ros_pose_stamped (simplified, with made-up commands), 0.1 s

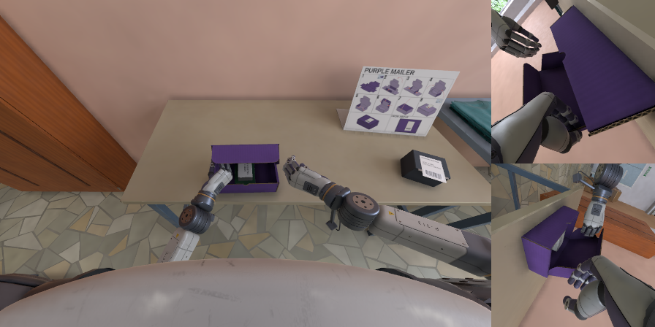R 446 -177 936, 95 -5 -31, 6 100 0, 22, tips 15 28 124, 21 65 125, 4 65 125, -13 66 121, -28 68 109. L 488 106 911, 96 29 2, -28 94 -17, 0, tips 15 -33 124, 21 -45 123, 4 -49 125, -12 -52 120, -28 -49 109. Base. Head 0 54. Camera 122 0 1402, 58 0 -81, 0 -100 0
right_pose: {position: {x: 0.4463, y: -0.1772, z: 0.9357}, orientation: {x: 0.024, y: 0.809, z: -0.016, w: 0.587}}
right_gripper: {position: 0.0221}
right_thumb: {thumb_x: 0.0147, thumb_y: 0.0280, thumb_z: 0.1238}
right_index: {index_x: 0.0208, index_y: 0.0650, index_z: 0.1251}
right_middle: {middle_x: 0.0037, middle_y: 0.0652, middle_z: 0.1249}
right_ring: {ring_x: -0.0127, ring_y: 0.0663, ring_z: 0.1214}
right_little: {little_x: -0.0275, little_y: 0.0680, little_z: 0.1093}
left_pose: {position: {x: 0.4881, y: 0.1056, z: 0.9112}, orientation: {x: -0.161, y: 0.683, z: 0.045, w: 0.711}}
left_gripper: {position: 0.0000}
left_thumb: {thumb_x: 0.0146, thumb_y: -0.0329, thumb_z: 0.1240}
left_index: {index_x: 0.0209, index_y: -0.0455, index_z: 0.1228}
left_middle: {middle_x: 0.0042, middle_y: -0.0488, middle_z: 0.1250}
left_ring: {ring_x: -0.0121, ring_y: -0.0515, ring_z: 0.1202}
left_little: {little_x: -0.0277, little_y: -0.0488, little_z: 0.1094}
base: {forward: 0.0000, left: 0.0000, turn_left: 0.000}
head: {pan: 0.000, tilt: 0.948}

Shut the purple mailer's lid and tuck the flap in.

right_pose: {position: {x: 0.4488, y: -0.1812, z: 0.9490}, orientation: {x: 0.052, y: 0.847, z: -0.025, w: 0.528}}
right_gripper: {position: 0.0224}
right_thumb: {thumb_x: 0.0145, thumb_y: 0.0281, thumb_z: 0.1238}
right_index: {index_x: 0.0208, index_y: 0.0652, index_z: 0.1251}
right_middle: {middle_x: 0.0031, middle_y: 0.0658, middle_z: 0.1249}
right_ring: {ring_x: -0.0126, ring_y: 0.0655, ring_z: 0.1214}
right_little: {little_x: -0.0278, little_y: 0.0677, little_z: 0.1093}
left_pose: {position: {x: 0.4893, y: 0.1063, z: 0.9090}, orientation: {x: -0.162, y: 0.685, z: 0.042, w: 0.709}}
left_thumb: {thumb_x: 0.0198, thumb_y: -0.0492, thumb_z: 0.1189}
left_index: {index_x: 0.0199, index_y: -0.0385, index_z: 0.1192}
left_middle: {middle_x: 0.0045, middle_y: -0.0446, middle_z: 0.1229}
left_ring: {ring_x: -0.0121, ring_y: -0.0514, ring_z: 0.1201}
left_little: {little_x: -0.0275, little_y: -0.0470, little_z: 0.1083}
head: {pan: -0.003, tilt: 0.947}
